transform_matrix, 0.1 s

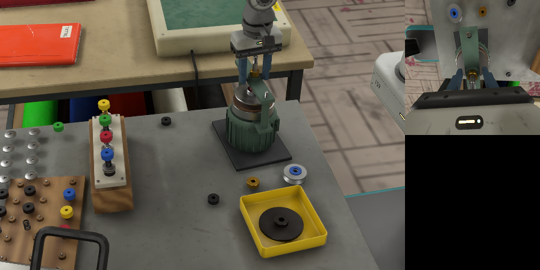R 551 34 205, 0 0 -100, 100 9 0, 47. Base. Camera 920 1184 1020, -16 -75 -64, -98 21 0
matrix: -0.089 0.996 -0.002 0.551 0.996 0.089 0.002 0.034 0.002 -0.001 -1.000 0.205; gripper: 0.047
base: 0.000 0.000 0.000

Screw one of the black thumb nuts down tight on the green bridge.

matrix: -0.089 0.996 -0.001 0.551 0.996 0.089 0.002 0.034 0.002 -0.001 -1.000 0.221
